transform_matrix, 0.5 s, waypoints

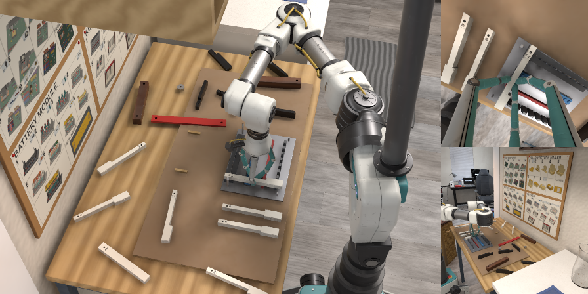R 314 -214 49, 1 1 -100, -20 -98 -1, 8, tips 0 -16 199, 6 5 198, -7 5 198. Base. Camera 367 888 1513, 3 -64 -77, -100 -3 -1
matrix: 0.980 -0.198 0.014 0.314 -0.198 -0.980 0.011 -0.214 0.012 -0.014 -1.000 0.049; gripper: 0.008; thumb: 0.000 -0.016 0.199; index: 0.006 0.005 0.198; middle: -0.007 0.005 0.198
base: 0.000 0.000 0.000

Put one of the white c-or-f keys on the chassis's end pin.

matrix: 0.980 -0.198 0.016 0.314 -0.198 -0.980 0.011 -0.215 0.013 -0.014 -1.000 0.048; gripper: 0.015; thumb: 0.000 -0.020 0.200; index: 0.009 0.007 0.198; middle: -0.010 0.007 0.198
